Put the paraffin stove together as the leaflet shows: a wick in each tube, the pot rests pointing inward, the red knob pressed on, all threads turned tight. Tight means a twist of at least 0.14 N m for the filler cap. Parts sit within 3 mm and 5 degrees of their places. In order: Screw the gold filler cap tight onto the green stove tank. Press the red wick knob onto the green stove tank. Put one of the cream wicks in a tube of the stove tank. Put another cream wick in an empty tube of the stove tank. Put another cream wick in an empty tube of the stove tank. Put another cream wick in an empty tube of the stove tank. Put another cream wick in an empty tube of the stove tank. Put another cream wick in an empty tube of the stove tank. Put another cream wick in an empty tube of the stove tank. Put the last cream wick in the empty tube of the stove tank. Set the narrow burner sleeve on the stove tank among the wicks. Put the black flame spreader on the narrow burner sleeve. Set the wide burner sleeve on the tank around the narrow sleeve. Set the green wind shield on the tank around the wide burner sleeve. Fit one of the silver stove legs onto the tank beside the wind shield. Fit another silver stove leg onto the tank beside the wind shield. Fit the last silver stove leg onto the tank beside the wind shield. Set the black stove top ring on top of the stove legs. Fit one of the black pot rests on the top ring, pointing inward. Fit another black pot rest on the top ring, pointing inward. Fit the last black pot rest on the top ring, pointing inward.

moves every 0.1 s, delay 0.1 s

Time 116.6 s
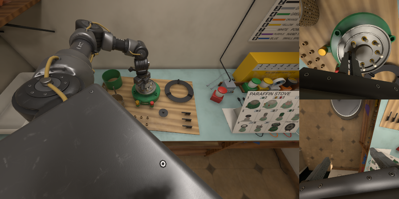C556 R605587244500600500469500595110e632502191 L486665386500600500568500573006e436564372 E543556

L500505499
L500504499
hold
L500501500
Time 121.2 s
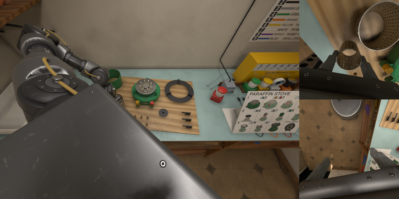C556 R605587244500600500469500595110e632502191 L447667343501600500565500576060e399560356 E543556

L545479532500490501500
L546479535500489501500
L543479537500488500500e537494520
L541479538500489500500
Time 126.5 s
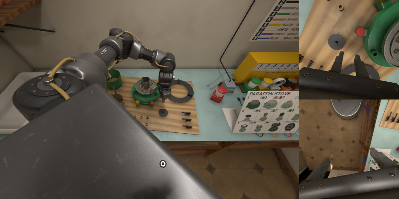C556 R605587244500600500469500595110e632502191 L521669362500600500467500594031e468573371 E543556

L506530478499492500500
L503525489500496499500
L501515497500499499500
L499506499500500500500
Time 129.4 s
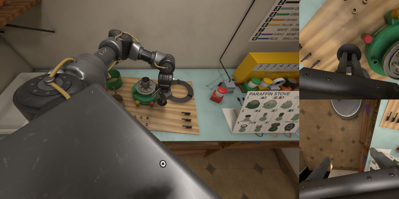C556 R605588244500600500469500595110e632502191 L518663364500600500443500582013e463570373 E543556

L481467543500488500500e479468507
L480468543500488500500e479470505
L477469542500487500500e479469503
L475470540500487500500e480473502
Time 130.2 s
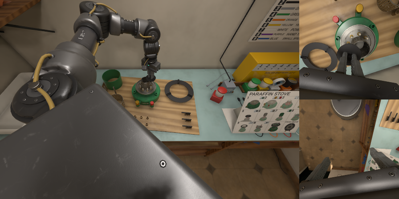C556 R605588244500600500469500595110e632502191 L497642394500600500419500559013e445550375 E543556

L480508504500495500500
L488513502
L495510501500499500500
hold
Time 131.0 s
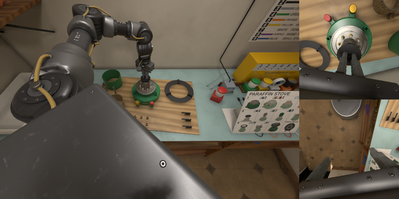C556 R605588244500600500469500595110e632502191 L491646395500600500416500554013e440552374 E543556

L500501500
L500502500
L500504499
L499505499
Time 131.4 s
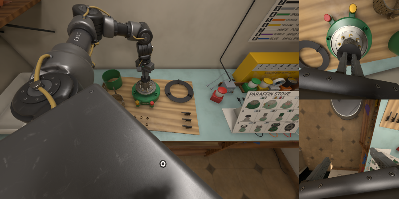C556 R605588244500600500469500595110e632502191 L491647395500600500416500554013e440553374 E543556

L499505500
L500505500
L500506500
L500504500
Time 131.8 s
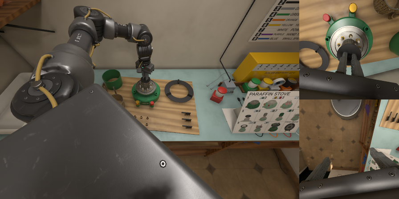C556 R605587244500600500469500595110e632502191 L491649395500600500416500554013e441554374 E543556

hold
L500500500
hold
hold
hold
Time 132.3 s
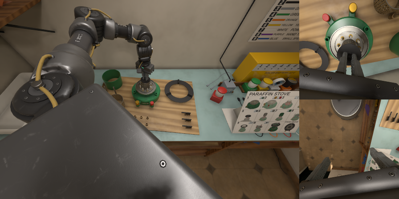C556 R605588244500600500469500595110e632502191 L491649395500600500416500554013e441554374 E543556

hold
hold
L500500500500500500516
hold
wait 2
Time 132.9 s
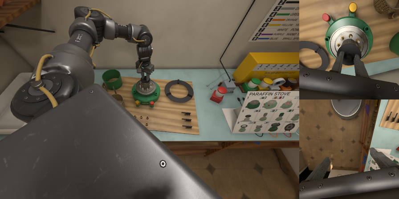C556 R605588244500600500469500595110e632502191 L491650395500600500416500554029e441554374 E543556

L500494499
L500485499
L498481498
L494485495
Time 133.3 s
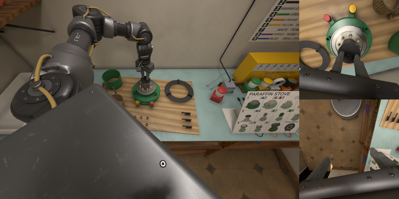C556 R605588244500600500469500595110e632502191 L491646395500600500416500554029e440553374 E543556

L487494489500500500497
L479505481
L469514474500500500496
L462519468
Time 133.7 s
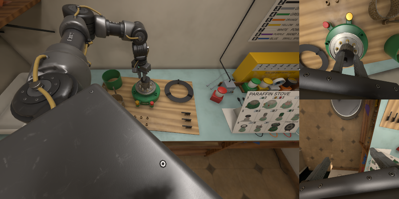C556 R605588244500600500469500595110e632502191 L482646387500600500416500554024e429553371 E543556

L458520464
L457521462e460504484
L458521462499500500496
L458521462
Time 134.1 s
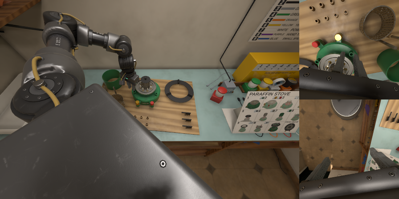C556 R605587244500600500469500595110e632502191 L465655372500600500416500554020e412555365 E543556

L461521466
L467523472
L476525480500500500500
L487525489
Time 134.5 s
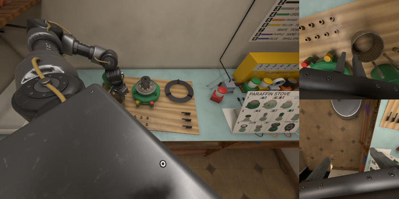C556 R605587244500600500469500595110e632502191 L451665360500600500416500554020e402558358 E543556

L495519496
L500509499
hold
hold
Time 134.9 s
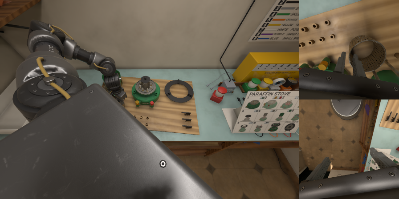C556 R605587244500600500469500595110e632502191 L449670358500600500416500554020e402560358 E543556

hold
hold
L500506501
L499512501
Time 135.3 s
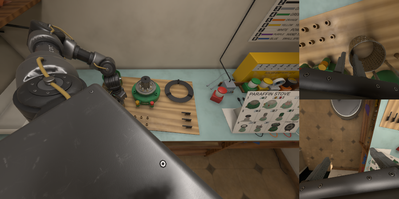C556 R605587244500600500469500595110e632502191 L449671359500600500416500554020e403560359 E543556

L499515501
L500514500
L501509500
L500505500500500500480
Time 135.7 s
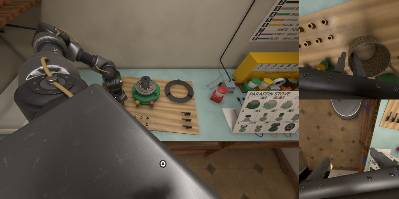C556 R605587244500600500469500595110e632502191 L449676359500600500416500554020e405563360 E543556

hold
hold
hold
hold
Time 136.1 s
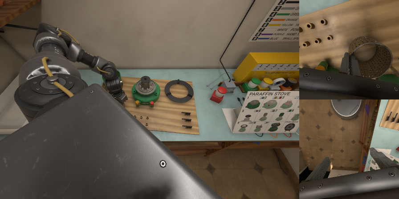C556 R605587244500600500469500595110e632502191 L449677359500600500416500554004e405563360 E543556

hold
L500498500
L500490500
L500479500
L503465500500502500500
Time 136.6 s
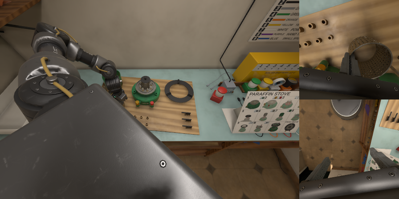C556 R605587244500600500469500595110e632502191 L449674359500600500416501555003e404562359 E543556

L507454501500504500500
L515449503500509501500
L523449506500514501500
L533453509500520501500e520488515
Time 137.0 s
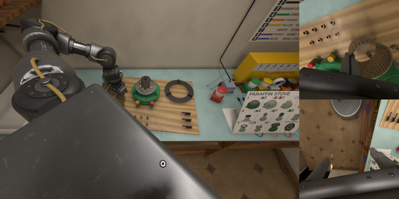C556 R605587244500600500469500595110e632502191 L454654360501600500422501562003e400556357 E543556

L539459510500524500500e530485520
L544462512500527500500
Re500500500 L545464513500528500500e542479521
L544466515500528501500e545471519
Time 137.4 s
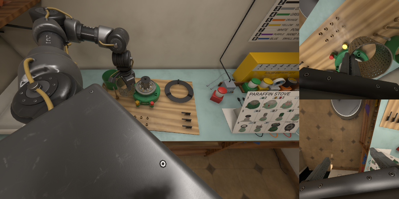C556 R605588244500600500469500595110e632502191 L472636365501600499453501588003e415548366 E543556

L543467518501529500500e543464514
L535474520501526500500e535474509
L527481523501522500500e527486506
L516494525500517500500
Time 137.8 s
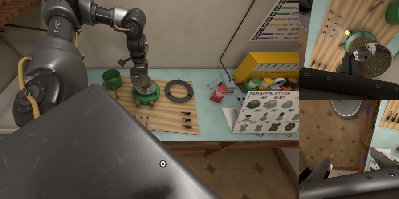C556 R605587244500600500469500595110e631502191 L487624374500600500490500599003e430537371 E543556

L509506525500514500500
L504519519501509500500
L502530511501505500500
L501540504
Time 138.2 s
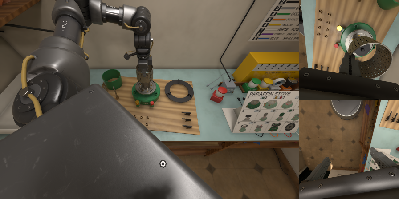C556 R605587244500600500469500595110e632502191 L491631382500600499505501600003e435540372 E543556

L501545501
L500539500
L499528499501500499500
L499514499
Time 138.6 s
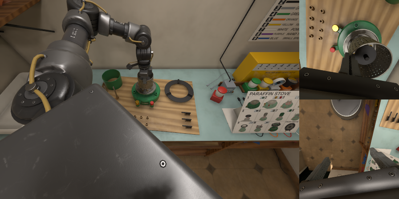C556 R605587244500600500469500595110e632502191 L491646382500600500505500600003e438547373 E543556

hold
hold
hold
L500500500
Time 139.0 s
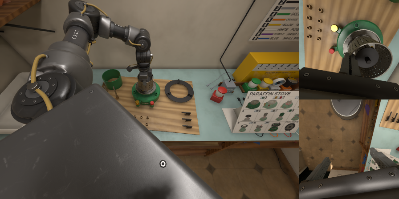C556 R605587244500600500469500595110e632502191 L491648382500600500505500600003e438550374 E543556

L500502500
L500505499
L500505499501500500500
L501505499e503499500
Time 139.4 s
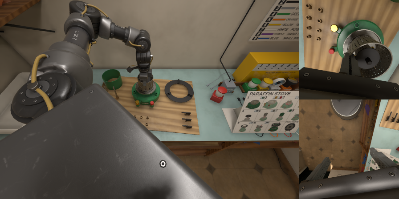C556 R605587244500600500469500595110e632502191 L490650382500600500505500600003e438550373 E543556

L501505499
L500505500
L500505500
L500505500
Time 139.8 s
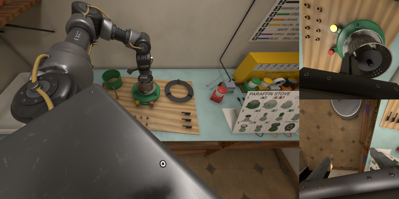C556 R605587244500600500469500595110e632502191 L491652382500600501505499600003e439551374 E543556

hold
L500499500
hold
hold
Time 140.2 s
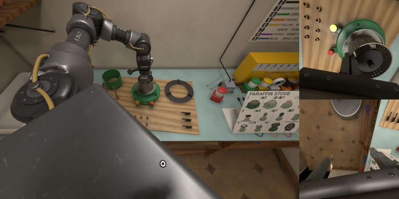C556 R605587244500600500469500595110e632502191 L491653382500600501505499600003e439551374 E543556

hold
hold
hold
L499500500500500500510
L499500500500500500509
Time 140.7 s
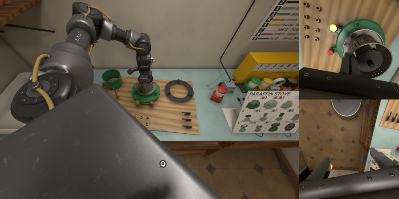C556 R605587244500600500469500595110e632502191 L491653382500600501505499600003e439551374 E543556

hold
hold
hold
L500493500
L500483500
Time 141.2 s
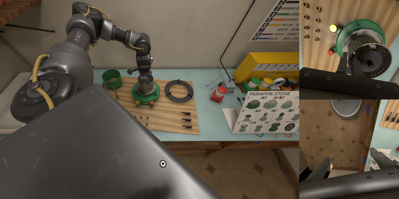C556 R605587244500600500469500595110e632502191 L491653382500600501505499600012e439551374 E543556

L498476501500499500500
L494475502500498500500
L485483506500495500500
L475496512500492500503
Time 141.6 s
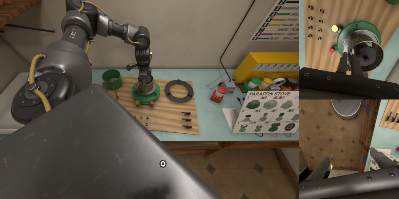C556 R605587244500600500469500595110e632502191 L489643383501600501503499600012e434547373 E543556

L464506517500488500500
L455512521500485500500
L451515523500483500500e469504489
L449515523500483500500
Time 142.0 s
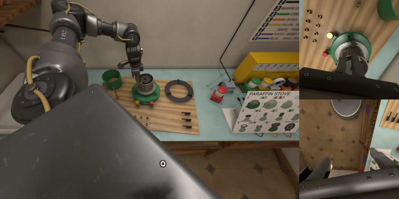C556 R605587244500600500469500595110e632502191 L473646390500600501484499599015e421549369 E543556

L448515524500482500500
L449515523500483500500
L449515523500483501503
L450515524500483501500
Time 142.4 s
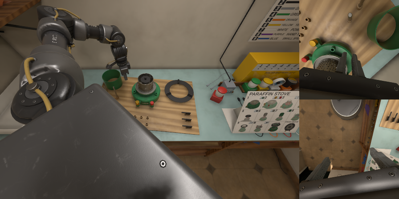C556 R605587244500600500469500595110e632502191 L454652399500600500462500593015e413552365 E543556

L456516521500485500500
L465519516500488500500
L478521510500492500500
L489522505501496500500
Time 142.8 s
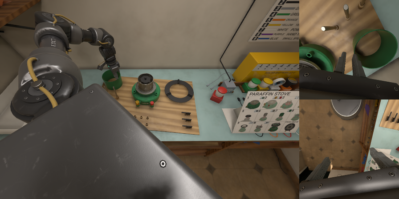C556 R605587244500600500469500595110e632502191 L434660408500600499442501581018e411556364 E543556

L496516502
hold
L500501500500500500500
hold
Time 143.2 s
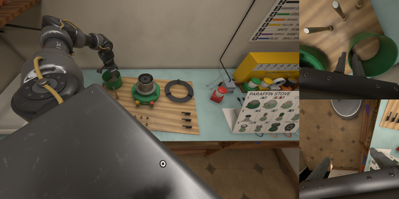C556 R605587244500600500469500595110e632502191 L432666409500600500440500580018e412558364 E543556

hold
L501505500
L501510500
L501512499
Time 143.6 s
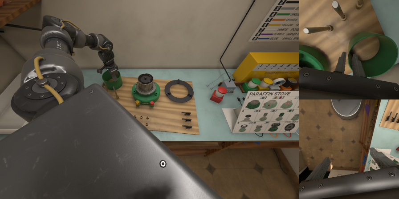C556 R605587244500600500469500595110e632502191 L432667409500600500440500580018e413559365 E543556

L500510499
L500507500e504501501
L500504500500500500482e504500502
Le502500501
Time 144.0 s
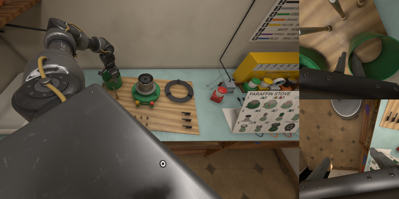C556 R605587244500600500469500595110e632502191 L432671409500600500440500580018e415560365 E543556

hold
hold
L499498500
L499489500
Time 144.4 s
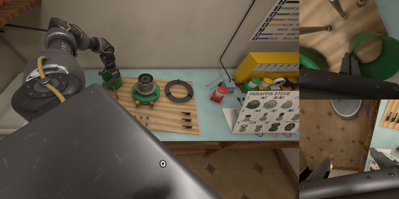C556 R605587244500600500469500595110e632502191 L432671409500600500440500580003e415560365 E543556

L500477500
L502462500
L503451498
L510445496500503500500
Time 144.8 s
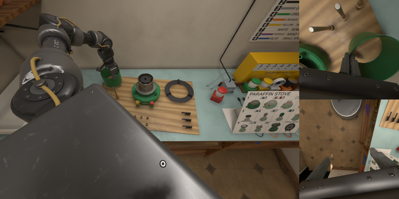C556 R605587244500600500469500595110e632502191 L432660409500600500440500580003e411556364 E543556

L520446493500506500500
L532453490500510501500
L542461487500513501500e508485505
L549468485500515500500e516484508
